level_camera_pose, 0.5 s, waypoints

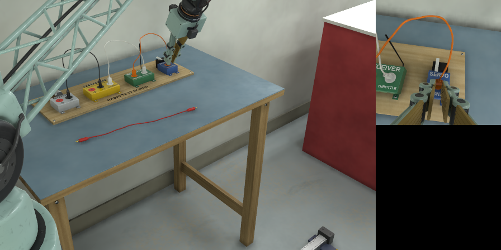R -67 708 1641, -30 88 37, 77 0 64, 13. Camera 783, 0 53 85, 100 0 0
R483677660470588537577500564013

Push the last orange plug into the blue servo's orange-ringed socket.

R483682660470588536577500564000
